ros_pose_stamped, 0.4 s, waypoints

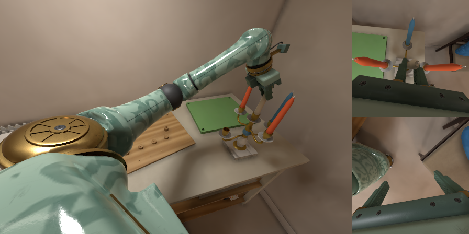R 304 -399 771, 0 0 -100, 58 -82 0, 110. L 647 166 1136, 47 -33 -82, -57 -82 0, 16. Base. Head 50 41. Camera 117 65 1389, 48 58 -66, 77 -64 0
right_pose: {position: {x: 0.3036, y: -0.3993, z: 0.7715}, orientation: {x: 0.953, y: 0.304, z: 0.001, w: 0.000}}
right_gripper: {position: 0.1100}
left_pose: {position: {x: 0.6466, y: 0.1661, z: 1.1363}, orientation: {x: 0.910, y: -0.283, z: 0.289, w: 0.092}}
left_gripper: {position: 0.0165}
base: {forward: 0.0000, left: 0.0000, turn_left: 0.000}
head: {pan: 0.874, tilt: 0.717}

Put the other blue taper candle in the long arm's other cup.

right_pose: {position: {x: 0.3039, y: -0.3991, z: 0.7716}, orientation: {x: 0.953, y: 0.304, z: 0.001, w: 0.000}}
left_pose: {position: {x: 0.6469, y: 0.1659, z: 1.1324}, orientation: {x: 0.911, y: -0.283, z: 0.285, w: 0.091}}
left_gripper: {position: 0.0355}
